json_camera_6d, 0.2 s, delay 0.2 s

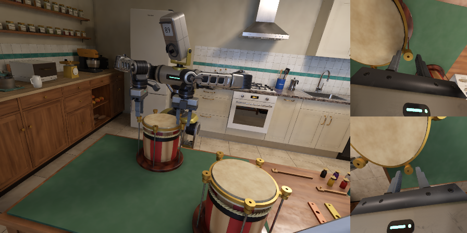R -169 -20 878, -8 93 36, -15 34 -93, 37. L 37 27 847, -9 93 36, 96 18 -23, 38. Base. Camera 572, 8 -93 -36
{"right": {"position": [-0.169, -0.020, 0.878], "rotation": [0.985, 0.131, -0.111, -0.151, 0.343, -0.927], "gripper": 0.037}, "left": {"position": [0.037, 0.027, 0.847], "rotation": [0.275, -0.322, 0.906, 0.958, 0.175, -0.228], "gripper": 0.038}, "base": [0.000, 0.000, 0.000]}

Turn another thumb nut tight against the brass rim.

{"right": {"position": [-0.170, -0.013, 0.881], "rotation": [0.819, -0.141, 0.555, 0.567, 0.341, -0.750], "gripper": 0.037}, "left": {"position": [0.038, 0.006, 0.840], "rotation": [-0.094, -0.363, 0.927, 0.992, 0.044, 0.118], "gripper": 0.038}, "base": [0.000, 0.000, 0.000]}
